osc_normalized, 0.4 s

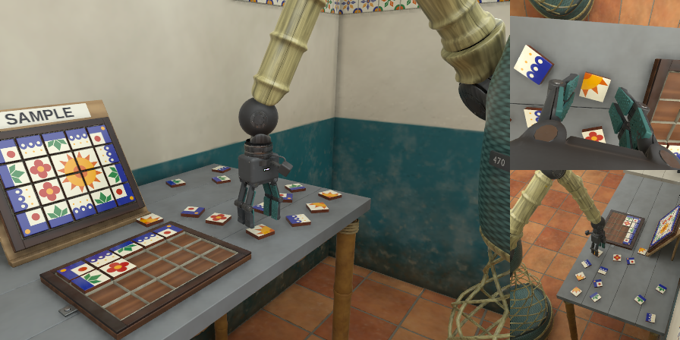R 640 -185 49, 0 0 -100, 84 54 0, 64. Base. Camera 723 670 410, -8 -96 -28, -100 9 -1

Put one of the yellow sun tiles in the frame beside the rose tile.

[-0.005, -0.005, -0.017, 0.004, -0.006, -0.001, -0.15, 0.000, 0.000, 0.000]
